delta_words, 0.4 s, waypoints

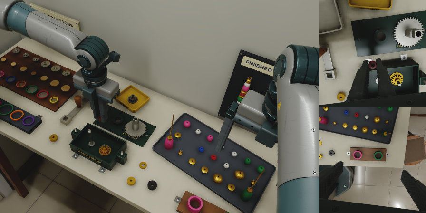R 229 529 312, 0 100 0, 83 0 -55, 128. L -138 749 592, 1 100 0, 89 0 -45, 16. Camera 822, 5 76 65, 100 -7 0

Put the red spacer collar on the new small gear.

R right 0 L right 20 up 11 near 88 tipaway 0 close 16
